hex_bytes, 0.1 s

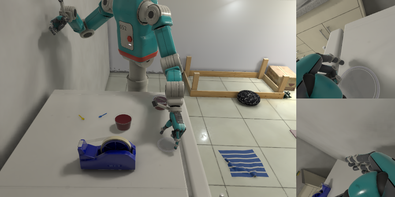R -342 242 934, 53 -7 -85, -78 37 -51, 63, tips 10 -8 81, 14 69 82, 3 70 83, -8 70 80, -19 69 68. L 86 499 559, -36 91 -19, -53 -3 85, 46, tips 10 7 79, 10 -69 80, 4 -29 49, -7 -26 44, -14 -25 39. Camera 1371, 2 53 85, 100 -4 0

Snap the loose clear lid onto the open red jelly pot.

8008008008008008000008008008008008008008008008008008008008008008007E480083F800800800435800800800800800800800800800800800800800800800
